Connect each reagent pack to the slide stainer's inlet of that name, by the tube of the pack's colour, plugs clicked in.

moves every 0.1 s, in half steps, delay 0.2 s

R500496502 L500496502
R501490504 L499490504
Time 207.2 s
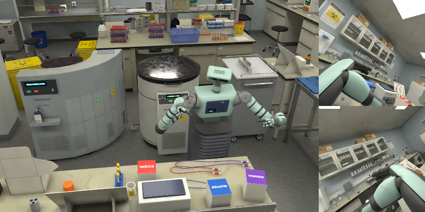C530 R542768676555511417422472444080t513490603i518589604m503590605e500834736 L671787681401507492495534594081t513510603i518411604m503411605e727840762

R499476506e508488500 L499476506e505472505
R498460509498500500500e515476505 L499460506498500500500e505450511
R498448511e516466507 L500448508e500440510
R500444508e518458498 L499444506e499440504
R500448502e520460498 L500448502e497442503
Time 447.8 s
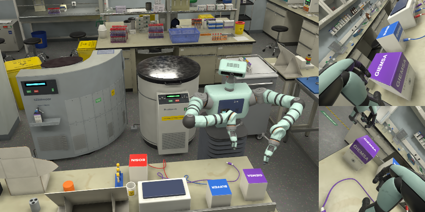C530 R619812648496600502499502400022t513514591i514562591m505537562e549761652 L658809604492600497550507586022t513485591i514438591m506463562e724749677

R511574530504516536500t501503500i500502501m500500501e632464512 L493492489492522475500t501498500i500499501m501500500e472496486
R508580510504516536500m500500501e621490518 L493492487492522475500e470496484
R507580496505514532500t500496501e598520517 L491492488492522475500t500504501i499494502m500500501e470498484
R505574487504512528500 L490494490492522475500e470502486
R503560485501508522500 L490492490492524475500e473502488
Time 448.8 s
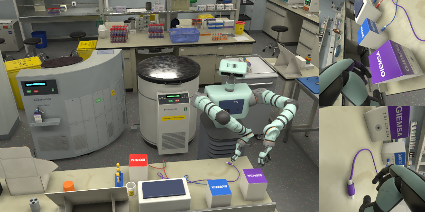C530 R622845656445583514475500403019t514518591i514562592m505537562e599759656 L657806596533592478581485557019t514483590i514439592m505463562e710747671

hold
hold
hold
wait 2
R496498501
hold
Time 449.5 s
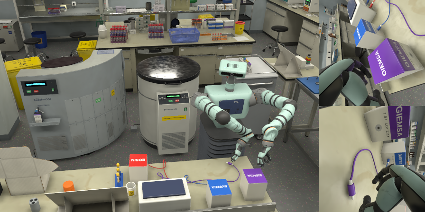C530 R622845656446583514476500403019t514518591i514562592m505537562e599759656 L656806595537589474583481553019t514483590i514439592m505463562e708748670

L498496502
R500498502
hold
R497510503500504500500t500502499i500498499
R493534504500508500500t501506499i501494498m500500499
R493548504500508500500t500502500i500498500m500500501
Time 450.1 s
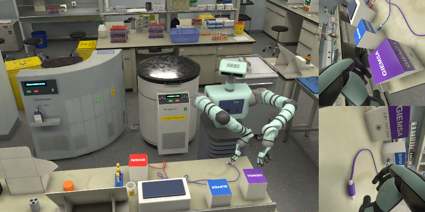C530 R622845656446583514476500403019t514518591i514562592m505537562e599759655 L656806595537589474583481553019t514483590i514439592m505463562e708747670

R495546503500506500500t501506499i501494499m500500498
R497536503t500498501i500501501m500500501e494540499
R497528503
R497518503500500498500i499503501m500500501
hold
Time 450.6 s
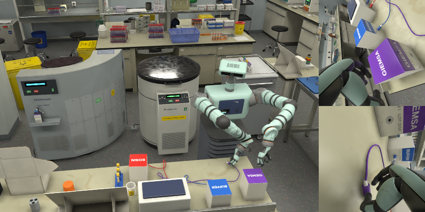C530 R621857657446582517470500405011t514523590i515556591m505537561e600769656 L656806595537589474583481553019t514483590i514439592m505463562e708747670

Rt500499500
hold
Ri499502500
R498498500t501504501i501496501
R498496500
R498494502t501504500
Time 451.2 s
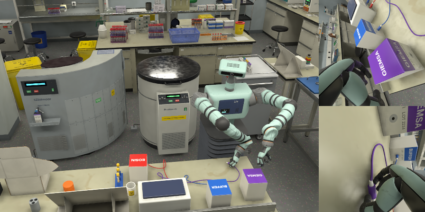C530 R620859657447583517470500405015t514520590i514558591m505537563e599771656 L656806595537589474583481553019t514483590i514439592m505463562e708747670

Rt500503500i500495500
Rt500502500i500495500
Rt500502500i500495500
Rt500503500
Rt501507496i502492495m500500499
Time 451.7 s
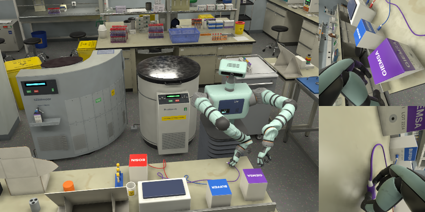C530 R620859657447583517470500405007t514525591i515552592m505537562e599771656 L656806595537589474583481553019t514483590i514439592m505463562e708747670

Rt502515491i504485489m500500497
Rt503521486i505480484
Rt502519489i504483489m500500497
Rt501516492i503485492m500500497
Rt501511495i502488495
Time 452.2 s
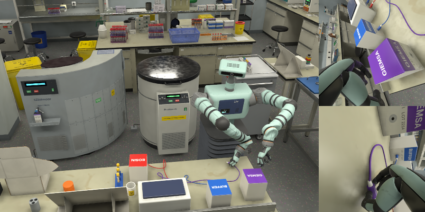C530 R620859657447583517470500405003t515527590i515549590m505537560e599771656 L656806595537589474583481553019t514483590i514439592m505463562e708747670

R500480500t501509496i502490496m500500497
R500452500i501490495
R502432500500496500500m500500498
R506428499500490500500t501511495i501489494m500500498e487444497
R506438499502482500500t502513493i503487492m500500498e485458497
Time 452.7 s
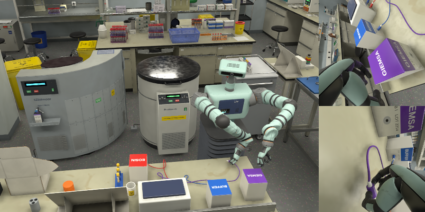C530 R620854657447583517470500405004t514527590i516549592m505537556e599766655 L656806595537589474583481553019t514483590i514439592m505463562e708747670

R504454499502472500500t502516491i503485490m500501498e478470495
R502464500502466500500t503518490i504483489e476482493
R504466499502466498500t503520488i504482487e472486492
R503468497502466498500t503521486i504480485e467488491
R503468495500464500500e467494491
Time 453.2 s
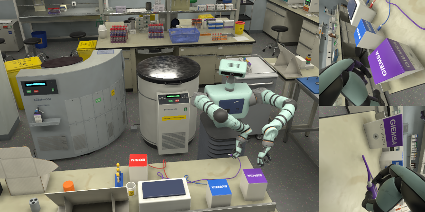C530 R622839655445584505494502400004t515527590i515549591m505538553e595755655 L656806595537589474583481553019t514483590i514439592m505463562e708747670

R505470495500464500500t503521487
R508472490502466498500i504480485
R508474488502466498500
R507478486502464498500
R509480484502464498500t503518489i504481487e446526489
